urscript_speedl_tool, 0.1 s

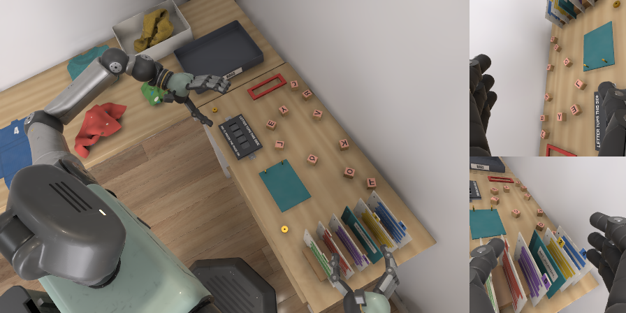R 163 846 153, 11 23 97, 93 -36 -2, 94, tips 0 -59 145, 23 53 146, 0 53 146, -23 53 146. L -185 814 594, 84 38 -38, -50 81 -30, 119, tips 0 68 146, 23 -68 147, 0 -68 147, -23 -68 147. Base. Camera 1892, -14 88 45, 99 15 0

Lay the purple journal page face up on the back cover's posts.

speedl(in_tool([0.008, 0.046, 0.078, 0.03, -0.08, -1.35]), a=5) # right
rq_move(97) # right
set_thumb([0.000, 0.016, 0.000]) # right
set_index([0.000, -0.029, -0.001]) # right
set_middle([0.000, -0.029, -0.001]) # right
set_ring([0.000, -0.029, -0.001]) # right
speedl(in_tool([0.018, -0.010, 0.090, -0.23, -0.20, 1.28]), a=5) # left
rq_move(17) # left
set_thumb([0.000, 0.103, -0.037]) # left
set_index([0.000, -0.049, -0.016]) # left
set_middle([0.000, -0.049, -0.016]) # left
set_ring([0.000, -0.049, -0.016]) # left
set_base([0.000, 0.000, 0.00])
